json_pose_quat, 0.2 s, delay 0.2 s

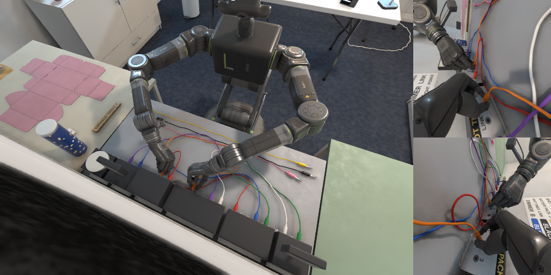R 718 -114 40, 66 0 -75, 0 100 1, 3, tips 17 34 125, 16 60 126, 7 45 63, -10 43 56, -22 42 51. L 721 35 39, 66 -2 -75, 3 100 0, 3, tips 16 -34 124, 16 -60 126, 7 -45 63, -10 -43 56, -22 -42 51. Base. Camera 872 182 789, -44 -22 -87, -40 91 -3
{"right": {"position": [0.718, -0.114, 0.040], "rotation": [0.351, 0.003, 0.936, 0.002], "gripper": 0.003, "thumb": [0.017, 0.034, 0.125], "index": [0.016, 0.060, 0.126], "middle": [0.007, 0.045, 0.063], "ring": [-0.010, 0.043, 0.056], "little": [-0.022, 0.042, 0.051]}, "left": {"position": [0.721, 0.035, 0.039], "rotation": [0.353, 0.012, 0.936, -0.006], "gripper": 0.003, "thumb": [0.016, -0.034, 0.124], "index": [0.016, -0.060, 0.126], "middle": [0.007, -0.045, 0.063], "ring": [-0.010, -0.043, 0.056], "little": [-0.022, -0.042, 0.051]}, "base": [0.000, 0.000, 0.000]}

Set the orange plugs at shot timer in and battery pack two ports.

{"right": {"position": [0.711, -0.113, 0.039], "gripper": 0.009, "thumb": [0.017, 0.031, 0.125], "index": [0.015, 0.065, 0.126], "middle": [0.007, 0.045, 0.064], "little": [-0.022, 0.042, 0.052]}, "left": {"position": [0.713, 0.036, 0.038], "rotation": [0.354, 0.009, 0.935, -0.001], "gripper": 0.009, "thumb": [0.016, -0.031, 0.124], "index": [0.015, -0.064, 0.125], "little": [-0.021, -0.042, 0.052]}}
